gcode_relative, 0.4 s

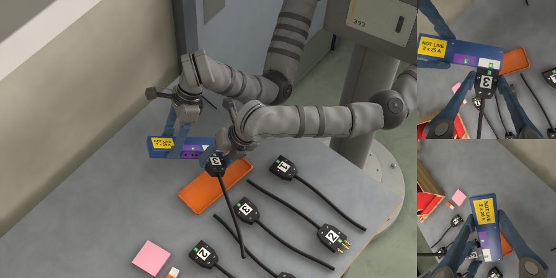R 657 -338 204, 42 -12 -90, -68 -70 -22, 55. L 629 -220 176, 10 -40 -91, -60 70 -37, 53. Camera 1391 234 1747, -44 -27 -85, -49 87 -3

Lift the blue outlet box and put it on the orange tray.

T1 G91 G1 X-0.4 Y-0.2 Z0.1 A-0.1 B0.0 C-0.1 S46.1
T2 G91 G1 X-0.1 Y0.0 Z-0.8 A0.1 B0.2 C0.1 S77.6
